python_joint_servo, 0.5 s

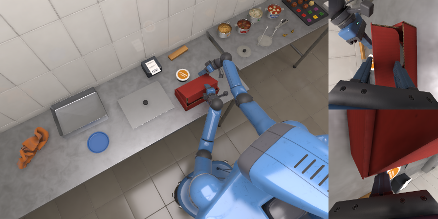R joints 18 52 43 40 -88 -34, 741 -274 85, 29 58 -76, -39 80 47, 0. L joints -46 30 90 -18 -72 111, 591 -214 143, 71 -30 -64, -59 25 -77, 53. Torso joints 656. Base. Camera 110 363 1496, 34 -18 -92, -51 -86 -2
right.servo_j([0.307, 0.901, 0.755, 0.699, -1.541, -0.601])
right.gripper.move(0.000)
left.servo_j([-0.798, 0.520, 1.563, -0.315, -1.264, 1.936])
left.gripper.move(0.053)
torso.move(0.656)
base.move(0.000, 0.000, 0.000)

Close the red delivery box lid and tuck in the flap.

right.servo_j([0.307, 0.902, 0.750, 0.697, -1.542, -0.602])
left.servo_j([-0.781, 0.557, 1.534, -0.232, -1.459, 1.907])
left.gripper.move(0.063)
